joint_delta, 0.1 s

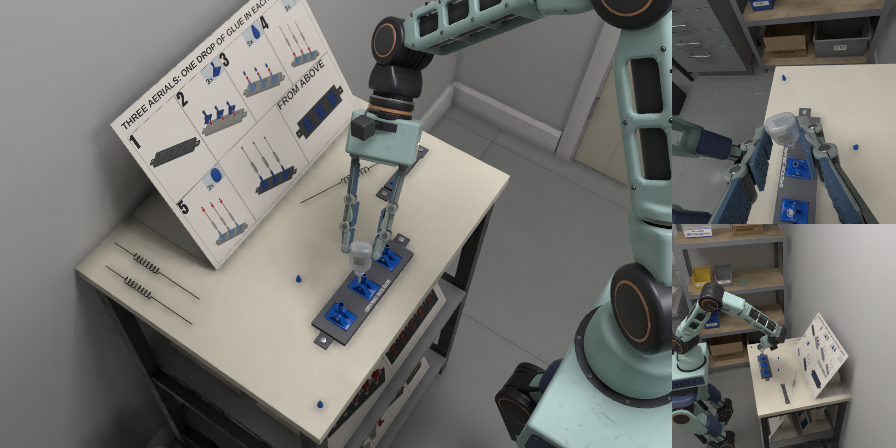R joints 41 35 31 108 22 68 -133, 416 54 154, -23 66 -71, 95 33 -1, 31. Torso joints 389. Base. Camera 111 557 1084, 32 -45 -83, -82 -57 0

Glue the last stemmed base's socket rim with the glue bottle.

R477497514516516471517496 B500500500
